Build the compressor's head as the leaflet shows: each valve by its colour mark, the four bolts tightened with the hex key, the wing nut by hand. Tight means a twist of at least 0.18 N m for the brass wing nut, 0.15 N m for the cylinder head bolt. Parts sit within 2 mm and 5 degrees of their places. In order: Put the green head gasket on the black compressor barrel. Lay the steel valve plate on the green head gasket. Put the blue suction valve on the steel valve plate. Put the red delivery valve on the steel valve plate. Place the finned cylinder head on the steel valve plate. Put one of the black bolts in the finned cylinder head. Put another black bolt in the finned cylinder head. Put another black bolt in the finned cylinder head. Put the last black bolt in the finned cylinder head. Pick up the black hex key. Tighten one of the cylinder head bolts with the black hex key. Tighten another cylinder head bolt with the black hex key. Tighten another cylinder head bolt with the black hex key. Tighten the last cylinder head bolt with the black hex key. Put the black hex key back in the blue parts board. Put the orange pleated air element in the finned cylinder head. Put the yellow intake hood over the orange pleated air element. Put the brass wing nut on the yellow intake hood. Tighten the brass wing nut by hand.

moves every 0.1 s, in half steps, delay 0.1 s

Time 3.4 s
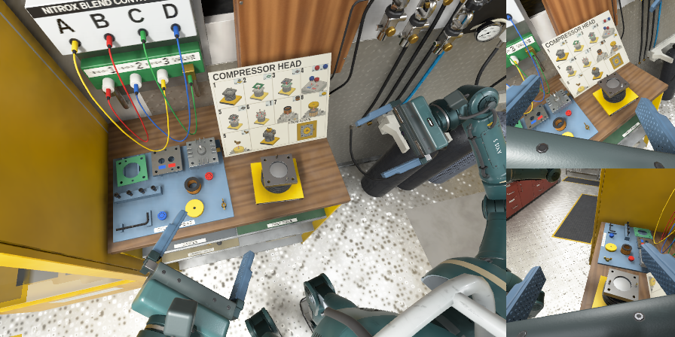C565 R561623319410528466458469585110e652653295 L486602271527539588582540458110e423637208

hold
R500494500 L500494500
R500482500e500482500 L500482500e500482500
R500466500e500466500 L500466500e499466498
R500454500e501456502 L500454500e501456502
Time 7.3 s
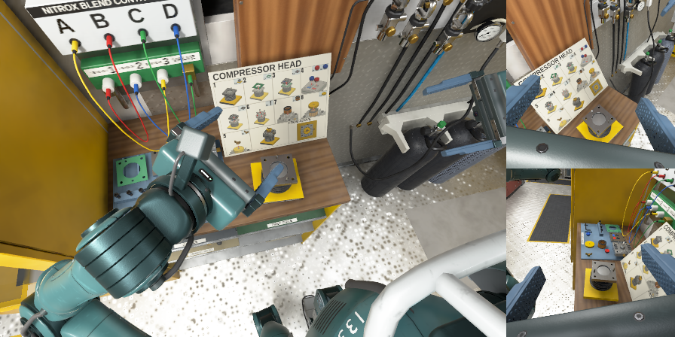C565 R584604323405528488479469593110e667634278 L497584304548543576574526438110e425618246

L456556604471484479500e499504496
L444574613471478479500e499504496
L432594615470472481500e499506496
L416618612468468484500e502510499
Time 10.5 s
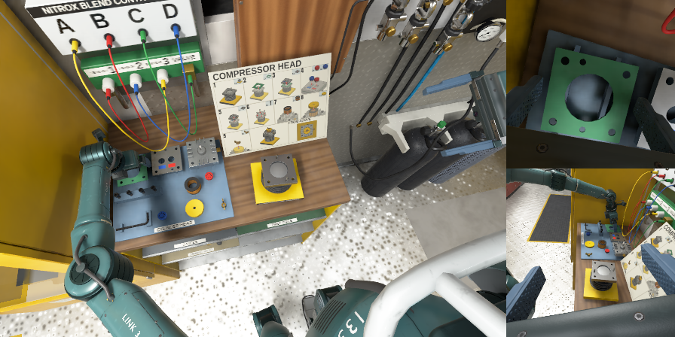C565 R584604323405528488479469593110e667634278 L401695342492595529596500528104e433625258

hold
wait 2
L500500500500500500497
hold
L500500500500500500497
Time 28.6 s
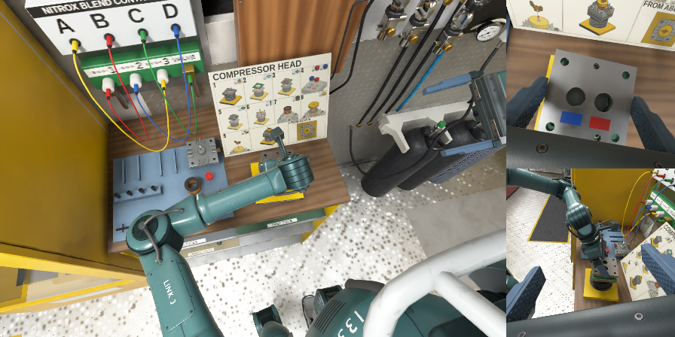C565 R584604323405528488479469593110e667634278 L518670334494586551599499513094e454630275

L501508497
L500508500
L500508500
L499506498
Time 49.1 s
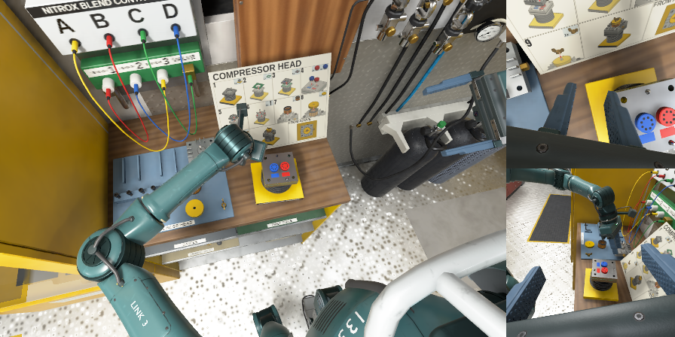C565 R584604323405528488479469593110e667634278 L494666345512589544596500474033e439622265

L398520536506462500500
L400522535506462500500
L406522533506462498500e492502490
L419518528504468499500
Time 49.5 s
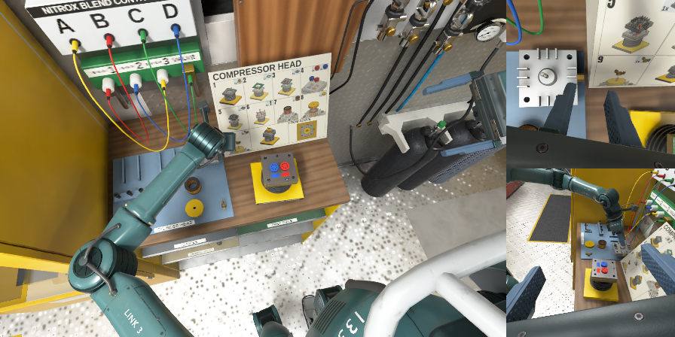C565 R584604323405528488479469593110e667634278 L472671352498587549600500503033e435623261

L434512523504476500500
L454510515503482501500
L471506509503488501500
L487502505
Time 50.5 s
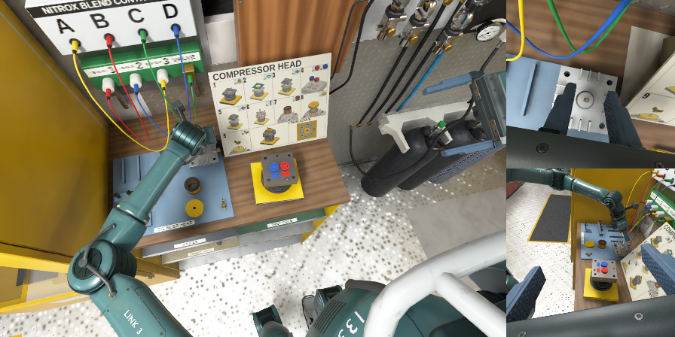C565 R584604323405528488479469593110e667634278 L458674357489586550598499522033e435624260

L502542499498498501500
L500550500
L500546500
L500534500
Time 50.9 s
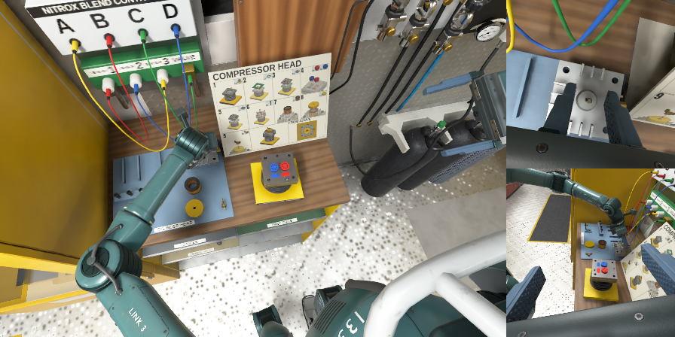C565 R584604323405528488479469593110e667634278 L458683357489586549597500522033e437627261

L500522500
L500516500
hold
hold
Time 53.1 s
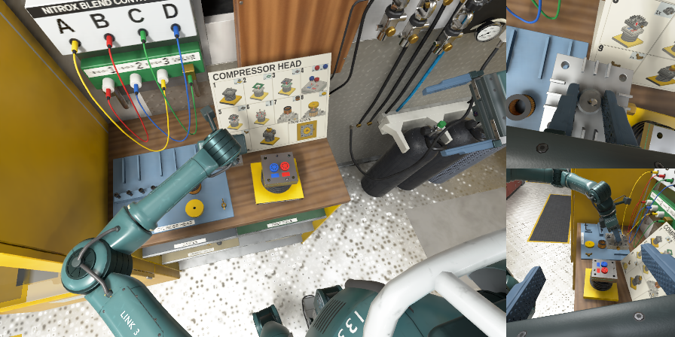C565 R584604323405528488479469593110e667634278 L481663343490586549598500519027e434620261

L602492475500504500500
L602494477500504500500
L598496476500506500500
L582498480e543498535
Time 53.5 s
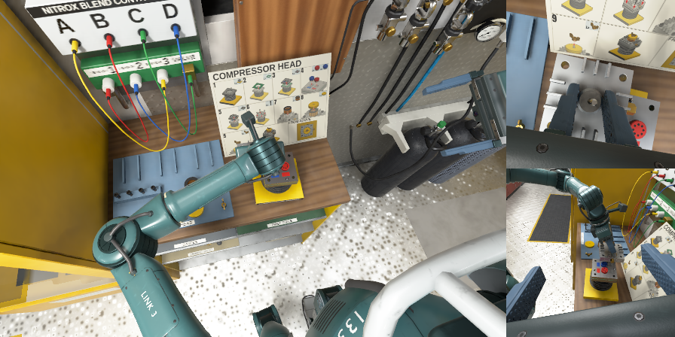C565 R584604323405528488479469593110e667634278 L504661338492586550599501516027e444622270

L566498482499504498500
L546496487
L531498493
L514498497
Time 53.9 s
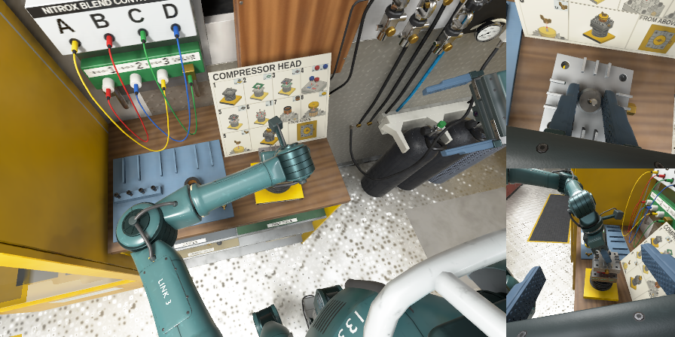C565 R584604323405528488479469593110e667634278 L517661335493587550599500513027e452622276

hold
hold
hold
L502498499
L502502499
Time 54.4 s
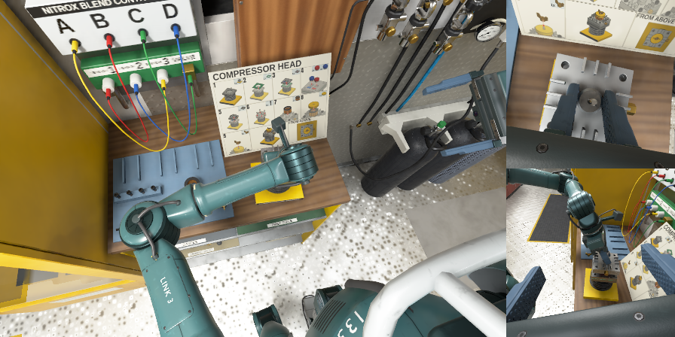C565 R584604323405528488479469593110e667634278 L518662335493587549599500513027e453622277

L499506498503502501500
L499508498
L500508500
L500508500
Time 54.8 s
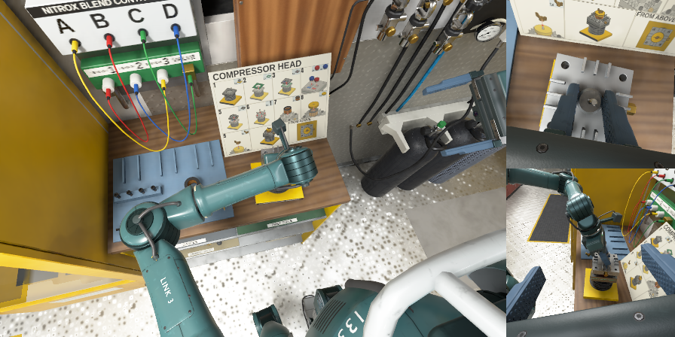C565 R584604323405528488479469593110e667634278 L518663334493586550599500513027e453623277

L501508497
L499508498
L500508500
L500506500
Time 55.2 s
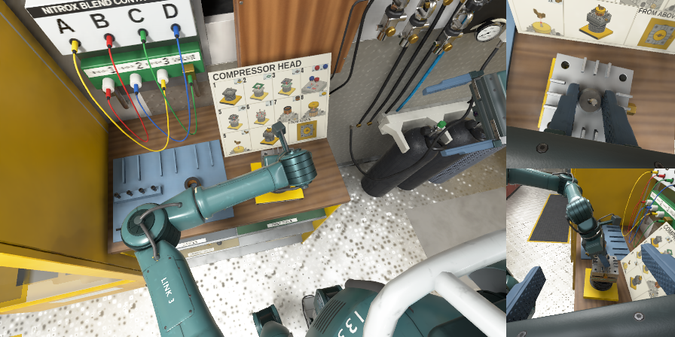C565 R584604323405528488479469593110e667634278 L518665334493586550599500513027e453624276

L499504498
hold
hold
L500502500500500500515
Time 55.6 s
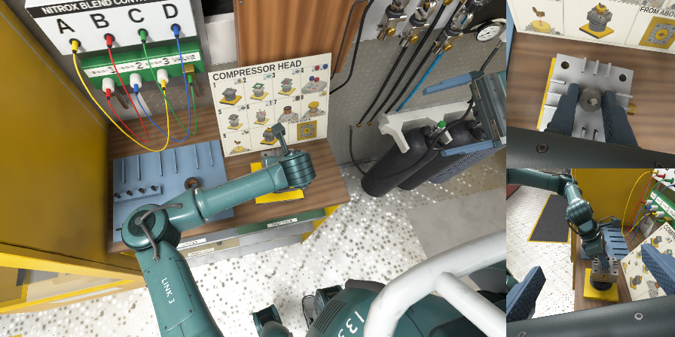C565 R584604323405528488479469593110e667634278 L518667335493586551599500513027e453625276

L500502500500500500506
hold
hold
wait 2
L500480500
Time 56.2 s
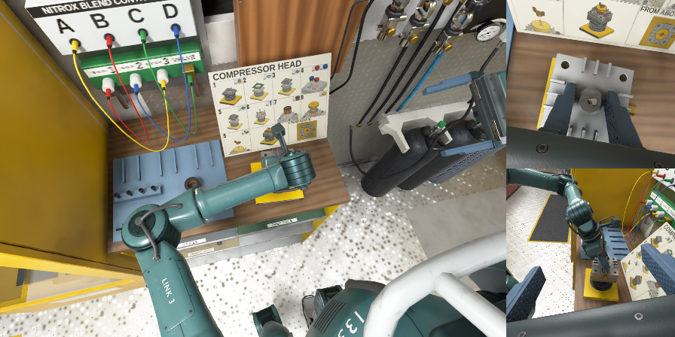C565 R584604323405528488479469593110e667634278 L518667335493586551599500513033e453625276

L497458499
L484438497497500499500
L464432496493498498500
L433458493489498498500
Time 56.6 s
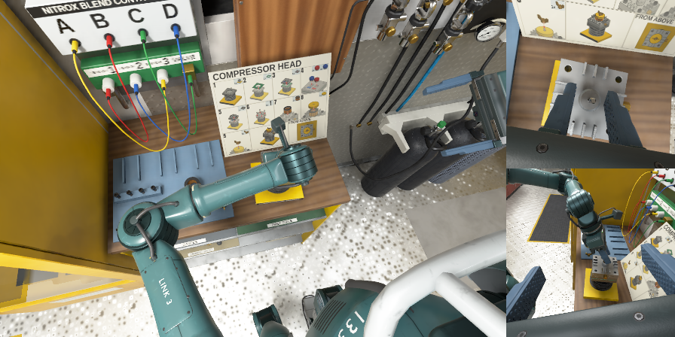C565 R584604323405528488479469593110e667634278 L517659334494586550599500513033e452621276

L407498490484498497500
L396524490484498497500
L398534489484496497500
L400536488482496498500
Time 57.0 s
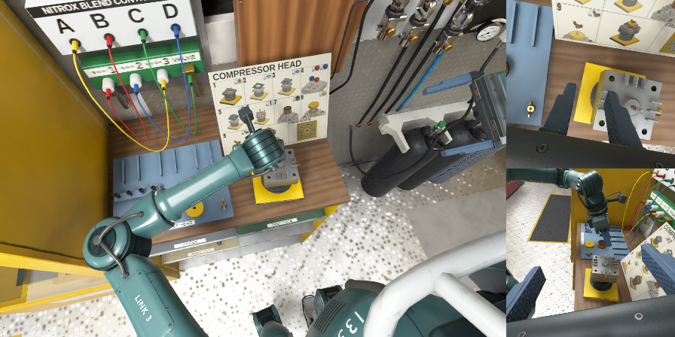C565 R584604323405528488479469593110e667634278 L498655332495591541599499514033e440619268

L400538488482498498500
L400538490484498497500
L400538488484496497500
L400538488484496497500
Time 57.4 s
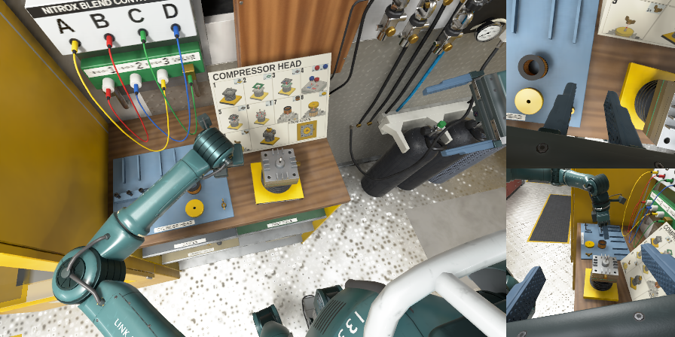C565 R584604323405528488479469593110e667634278 L476664330496596528599499516033e431620256

L400538488482498498500
L400538490482498498500
L400536490484496497500
L401536488485496499500e493498486
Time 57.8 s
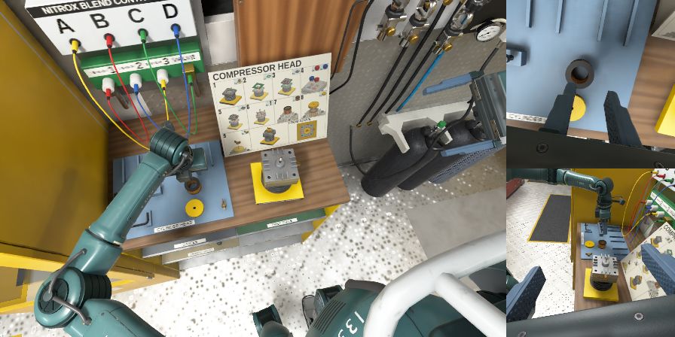C565 R584604323405528488479469593110e667634278 L453672327498599515598499519033e427621249

L404536489485498499500e497494497
L418530492487498499500e502498506
L435522492489498500500
L456516495494498500500
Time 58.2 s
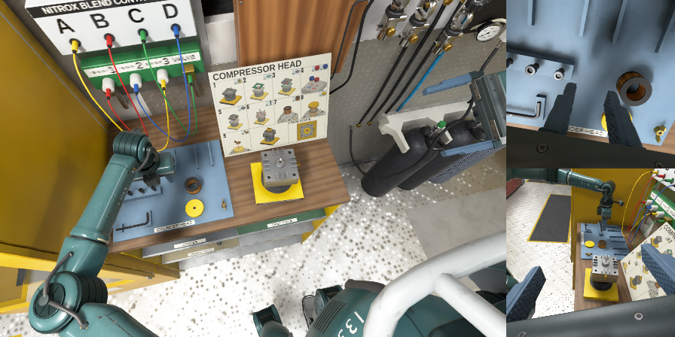C565 R584604323405528488479469593110e667634278 L433680324500600504598499521033e426621248

L471510496496500500500
L487504499
hold
L500500500
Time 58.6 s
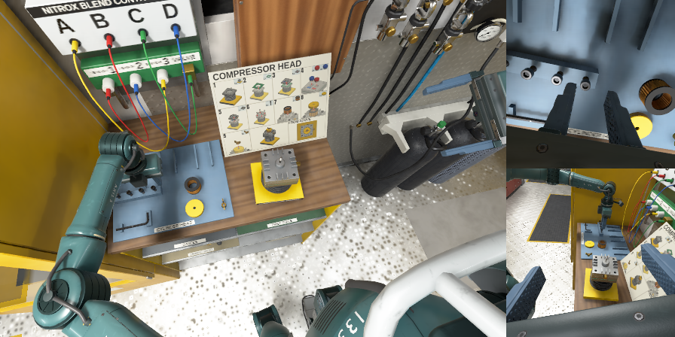C565 R584604323405528488479469593110e667634278 L426682323501600500598499521033e427621249

hold
L500502500500498500490
L495510498
L490520497
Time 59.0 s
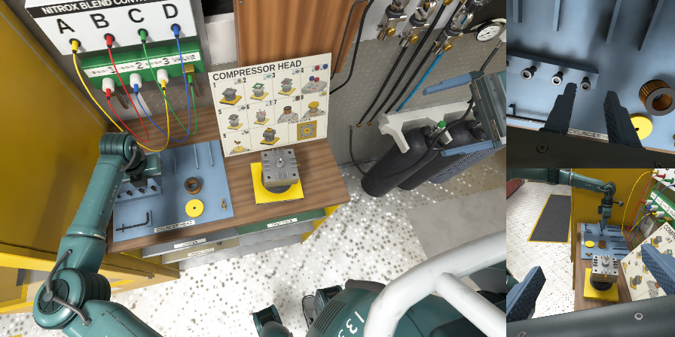C565 R584604323405528488479469593110e667634278 L426683323500600500598500522028e427621249

L492524496
L497524497
L499518498
L500512500
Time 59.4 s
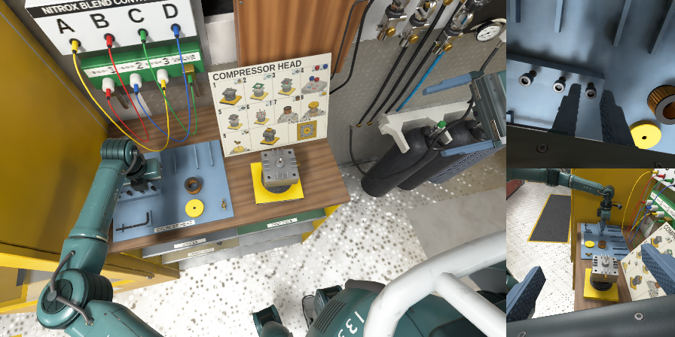C565 R584604323405528488479469593110e667634278 L424688323500600500598500522023e427623248

hold
L500502500
hold
hold
L500500500500500500494
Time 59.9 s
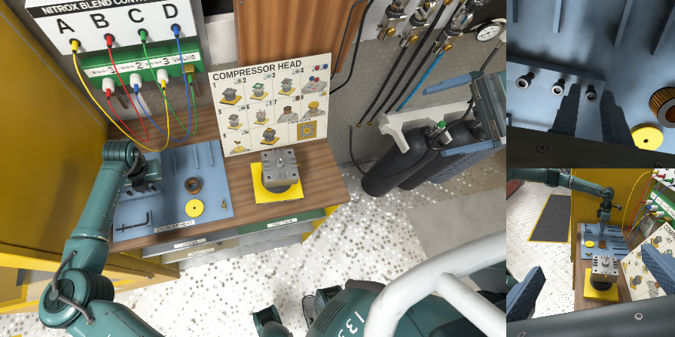C565 R584604323405528488479469593110e667634278 L424689323500600500598500522023e427624248

hold
L500500500500500500494
hold
L500500500500500500496
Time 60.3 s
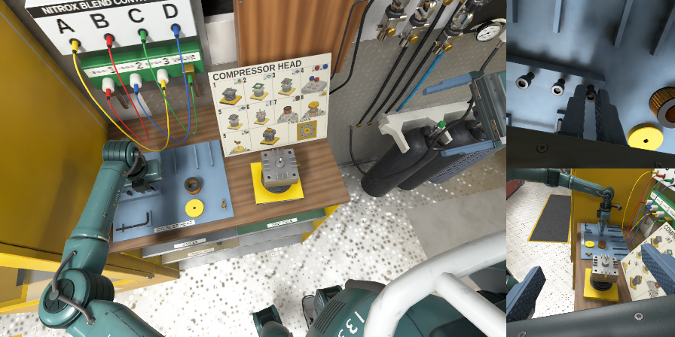C565 R584604323405528488479469593110e667634278 L424689323500600500598500522012e427624248

hold
L500500500500500500496
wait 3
L500482500
L503460501
L514436503
L529422504
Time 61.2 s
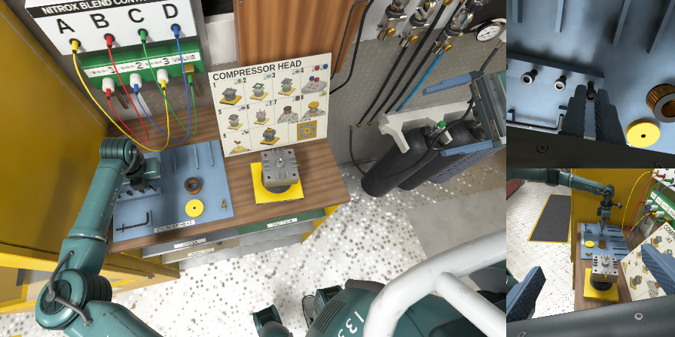C565 R584604323405528488479469593110e667634278 L424685323500600500598500522012e427622248

L557432511500502500500
L582452514
L594464516498502501500
L594466518
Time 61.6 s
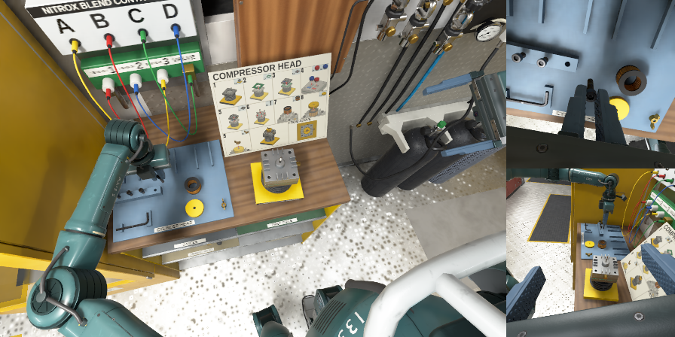C565 R584604323405528488479469593110e667634278 L436670325500600501598500521012e427618250

L597466519500504500500
L596468517
L595468516
L596466517499502498500
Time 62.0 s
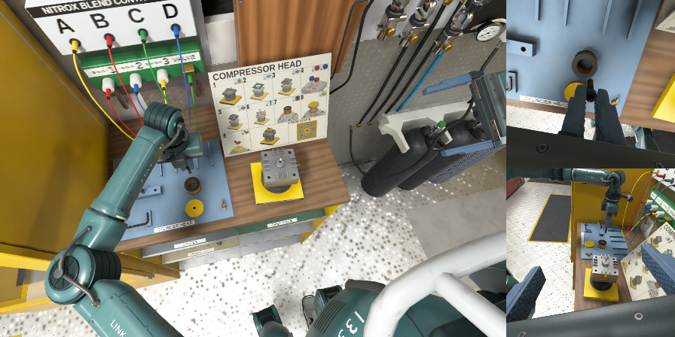C565 R584604323405528488479469593110e667634278 L458663329499600500598500519012e432616259

L596466517
L596466517500502500500
L596468517500504500500
L596466517
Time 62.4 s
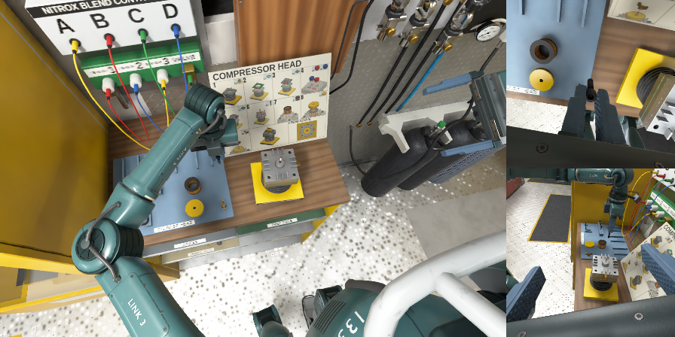C565 R584604323405528488479469593110e667634278 L479655333500600500598500518012e442614270

L594468518502502499500
L596468517502502499500
L598472517500502500500e566462539
L598478517500502500500e570460534
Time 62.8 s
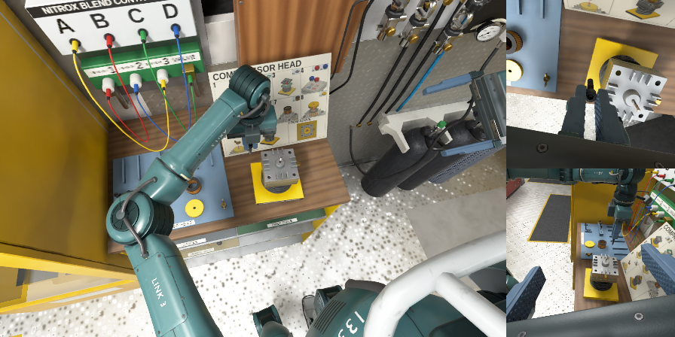C565 R584604323405528488479469593110e667634278 L501648337500600500599500516012e455610280

L596494517500502500500
L589514516
L560536512502502499500
L530552506
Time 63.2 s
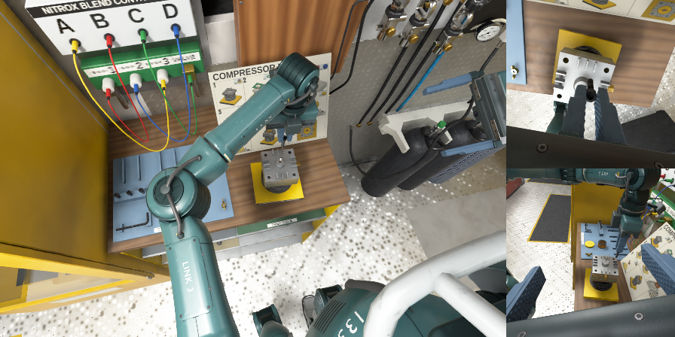C565 R584604323405528488479469593110e667634279 L522647341500600500599500514012e472605287

L510546503
L502530499
L499514498
L500504500
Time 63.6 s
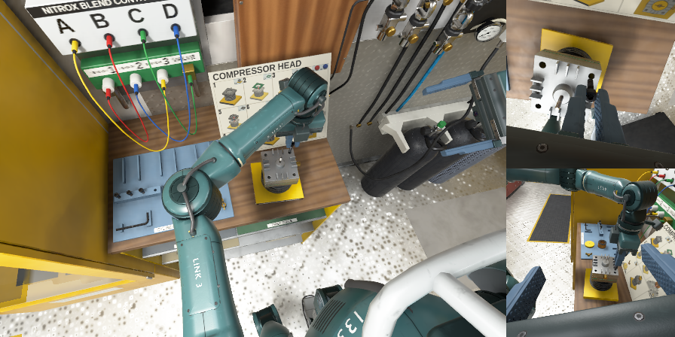C565 R584604323405528488479469593110e667634279 L526656341500600500599500514012e474610288

hold
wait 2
L501504502
L501508504502500499500
L501512504504500499500
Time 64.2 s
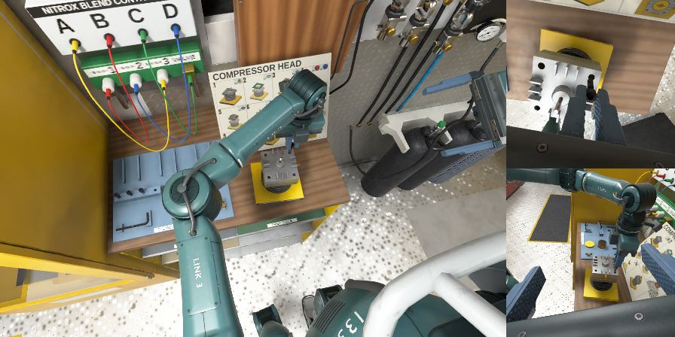C565 R584604323405528488479469593110e667634279 L526657342500600501599500514012e474610288

L500512500
L500510500
L500510500
L500510500
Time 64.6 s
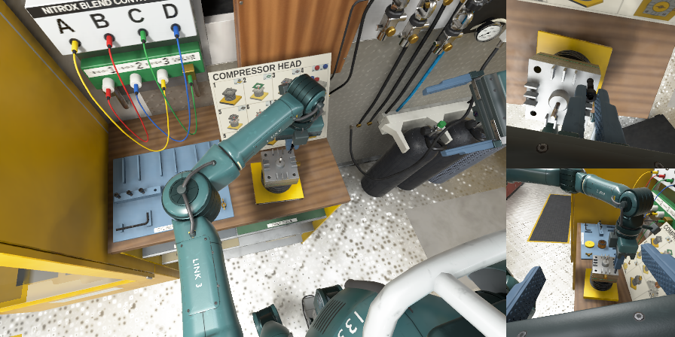C565 R584604323405528488479469593110e667634279 L526659342500600502599499514012e474611287

L500512500
L500512500
L500512500
L500510500
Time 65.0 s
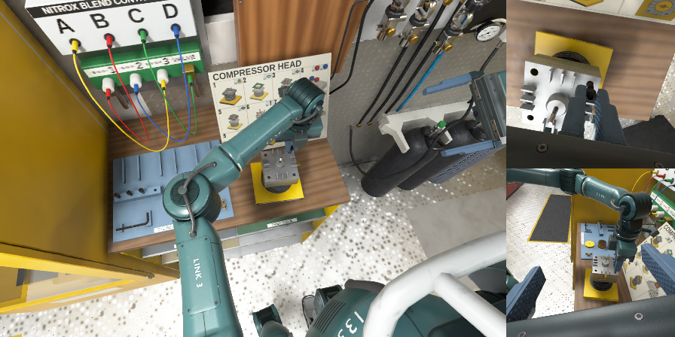C565 R584604323405528488479469593110e667634279 L526662342501600502599499514012e474613287

L500510500
L500512500
L500512500
L500510500
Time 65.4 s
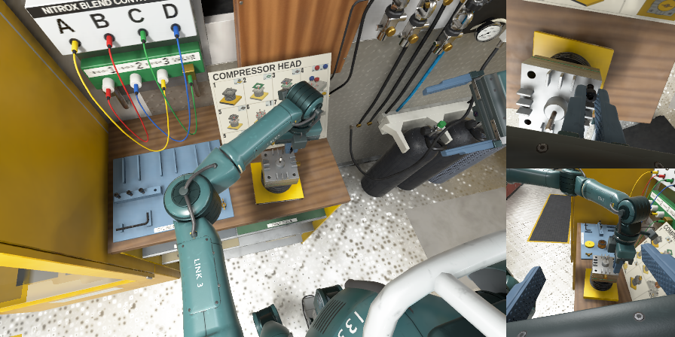C565 R584604323405528488479469593110e667634279 L526665342500600502599499514012e474614287

L500508500
hold
L500502500
hold
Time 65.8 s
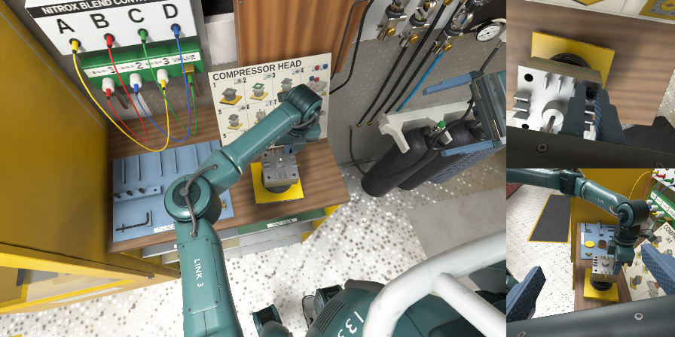C565 R584604323405528488479469593110e667634279 L526666342500600502599499514012e474615287

hold
L501498502500500500514
L501498502500500500504
hold
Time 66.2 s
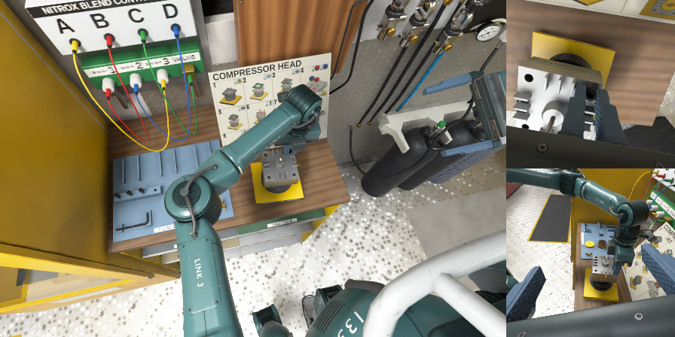C565 R584604323405528488479469593110e667634279 L526667342500600502599500514013e474615287

hold
hold
hold
L499484498
L495464498
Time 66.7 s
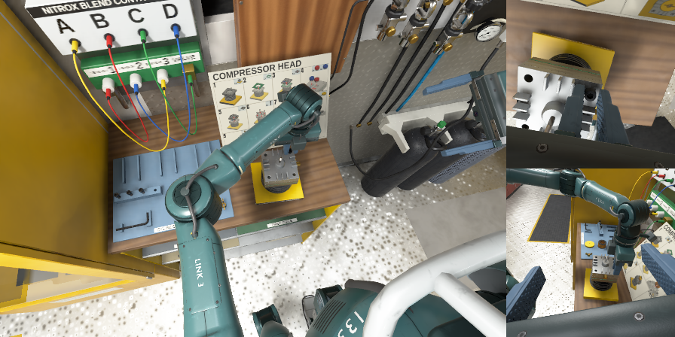C565 R584604323405528488479469593110e667634279 L526666342500600502599499514016e474615287

L477444496
L455436493
L429460488
L410492482500498500500
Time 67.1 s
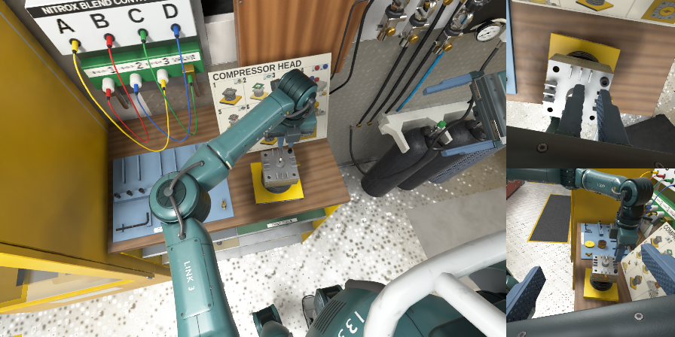C565 R584604323405528488479469593110e667634279 L519654341500600502599499514016e469609286

L401514481
L403522481497498499500
L404528483
L406528482498498501500
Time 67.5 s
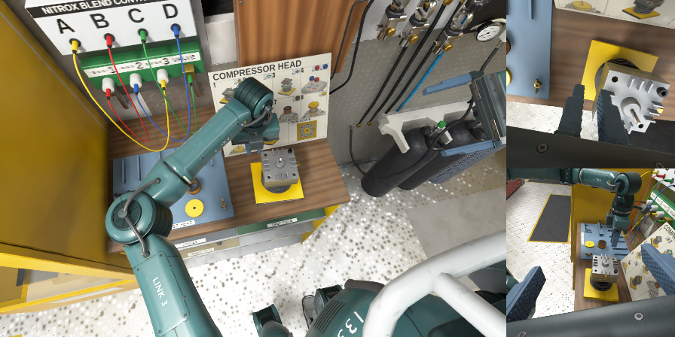C565 R584604323405528488479469593110e667634279 L498657337501600502599499515016e453611278

L404530483
L404530483498498501500
L406528482
L406530482500498500500
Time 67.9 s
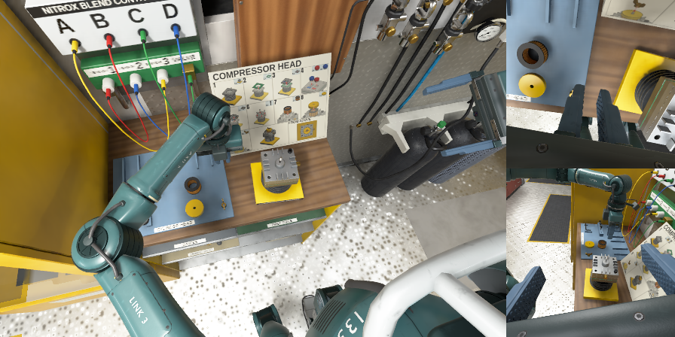C565 R584604323405528488479469593110e667634279 L476663333501600501599499517016e440614268

L404530483500498500500
L404528483498498501500
L406528482498498501500
L406528482
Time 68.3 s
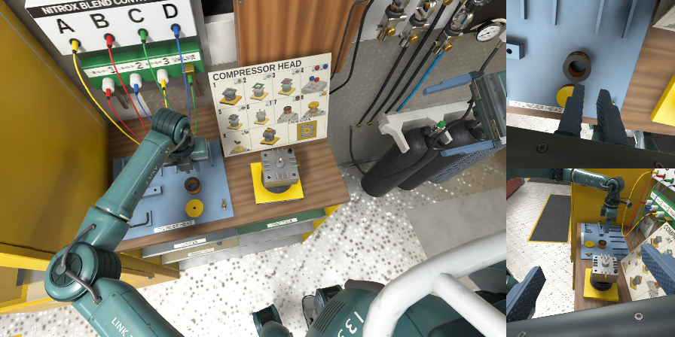C565 R584604323405528488479469593110e667634279 L455670329501600500598499518016e432616258

L406528484500498500500
L404530483
L406528484501498502500
L408528483499496503500
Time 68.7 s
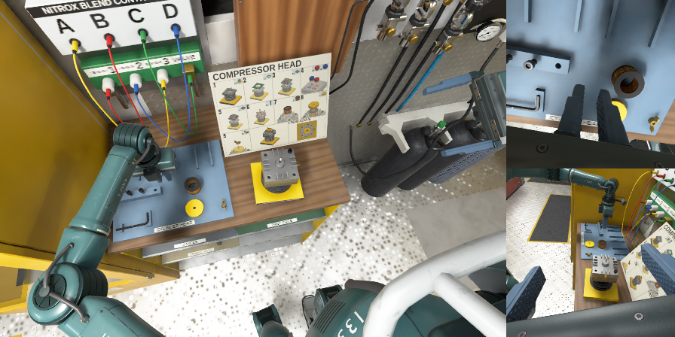C565 R584604323405528488479469593110e667634279 L434677324501600500598499519016e427618251

L422524486
L438518489
L457512493500500500500
L472508493
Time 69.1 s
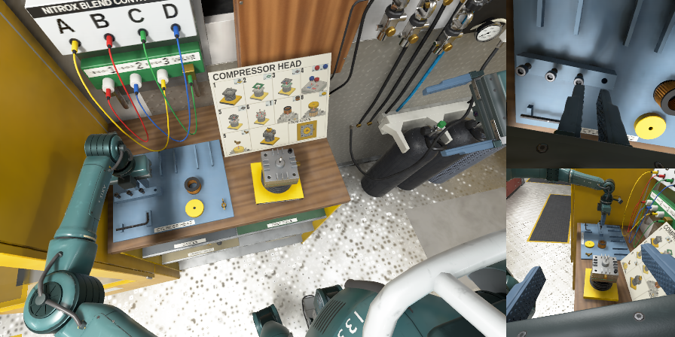C565 R584604323405528488479469593110e667634279 L418681322500600500598500521016e425619248

L488504496
hold
hold
L501510502500498500507
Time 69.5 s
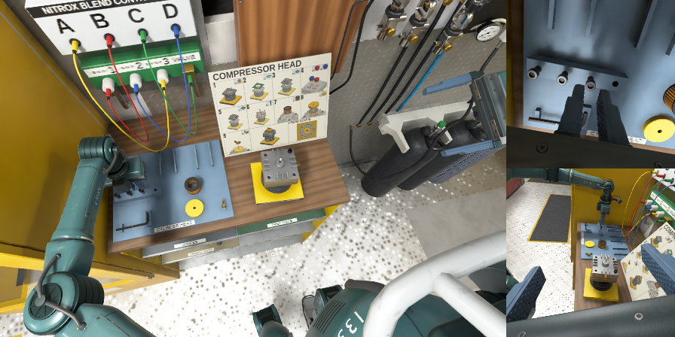C565 R584604323405528488479469593110e667634279 L416682321501600500598500521016e425619247

L501522502
L500526500
L500526500501500502500
L500518500
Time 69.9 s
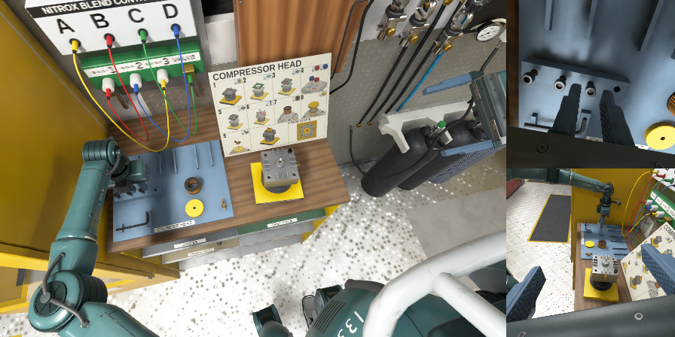C565 R584604323405528488479469593110e667634279 L415687321500600500598500522023e426621248

L501510502
L500506500
hold
hold
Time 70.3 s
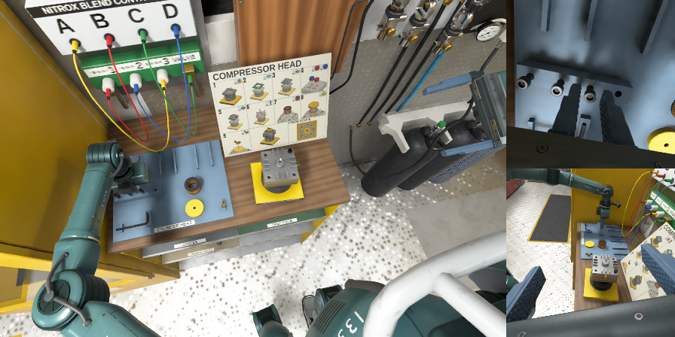C565 R584604323405528488479469593110e667634279 L415689321500600500598500522023e426622248

hold
L500500500500500500494
hold
L500500500500500500494
L500500500500500500494
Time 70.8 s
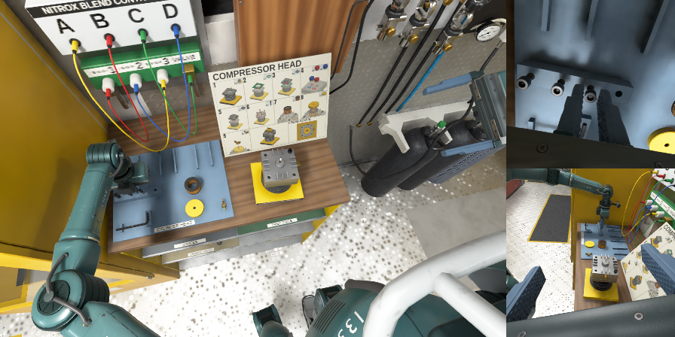C565 R584604323405528488479469593110e667634279 L415689321500600500598500522014e426622248

L500500500500500500495
hold
hold
L500500500500500500496
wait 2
L500480500
L503458501
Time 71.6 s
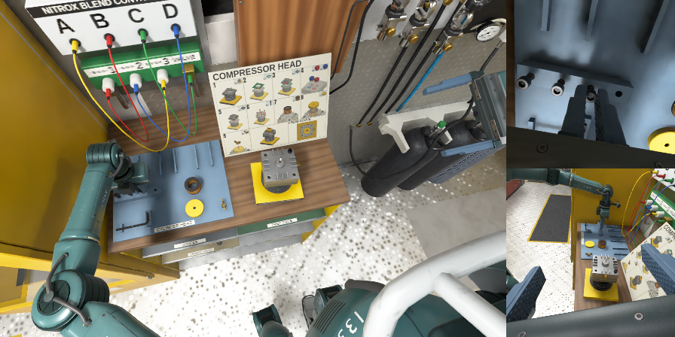C565 R584604323405528488479469593110e667634279 L415689321500600500598500522012e426622248

L518432502
L536420499
L565434501500502500500
L592456502
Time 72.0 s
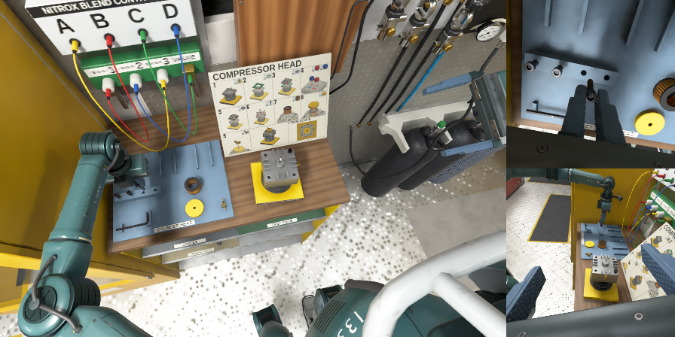C565 R584604323405528488479469593110e667634279 L420675321500600500598500522012e424617246

L603466502499502498500e505488513
L606468503499502498500e509488518
L606470503499502498500e512488527
L605470501500502500500e516490532
